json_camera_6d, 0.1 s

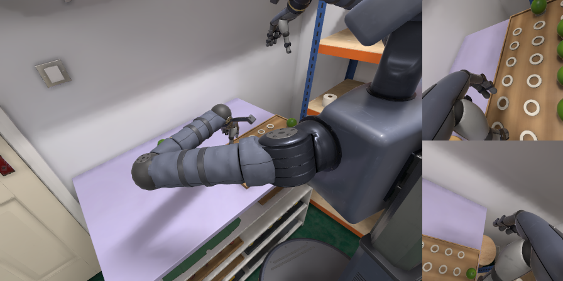R 246 -346 803, 11 78 62, -38 -54 75, 96, tips 15 -12 123, 21 106 124, 4 106 125, -13 107 122, -28 104 102. L 95 -1 938, 11 78 62, -25 62 -74, 61, tips 15 -9 125, 24 -84 126, 6 -85 126, -10 -40 66, -21 -39 60. Base. Camera 706, -11 -78 -62
{"right": {"position": [0.246, -0.346, 0.803], "rotation": [-0.919, 0.319, -0.233, -0.378, -0.539, 0.753], "gripper": 0.096, "thumb": [0.015, -0.012, 0.123], "index": [0.021, 0.106, 0.124], "middle": [0.004, 0.106, 0.125], "ring": [-0.013, 0.107, 0.122], "little": [-0.028, 0.104, 0.102]}, "left": {"position": [0.095, -0.001, 0.938], "rotation": [0.962, 0.075, -0.264, -0.252, 0.624, -0.740], "gripper": 0.061, "thumb": [0.015, -0.009, 0.125], "index": [0.024, -0.084, 0.126], "middle": [0.006, -0.085, 0.126], "ring": [-0.010, -0.040, 0.066], "little": [-0.021, -0.039, 0.060]}, "base": [0.000, 0.000, 0.000]}

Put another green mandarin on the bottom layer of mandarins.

{"right": {"position": [0.246, -0.346, 0.803], "rotation": [-0.919, 0.318, -0.233, -0.378, -0.539, 0.753], "gripper": 0.096, "thumb": [0.015, -0.012, 0.123], "index": [0.021, 0.106, 0.124], "middle": [0.004, 0.106, 0.125], "ring": [-0.013, 0.107, 0.122], "little": [-0.028, 0.104, 0.102]}, "left": {"position": [0.151, 0.008, 0.932], "rotation": [0.976, 0.026, -0.216, -0.185, 0.623, -0.760], "gripper": 0.061, "thumb": [0.015, -0.009, 0.125], "index": [0.024, -0.085, 0.126], "middle": [0.006, -0.085, 0.126], "ring": [-0.010, -0.041, 0.065], "little": [-0.021, -0.039, 0.060]}, "base": [0.000, 0.000, 0.000]}
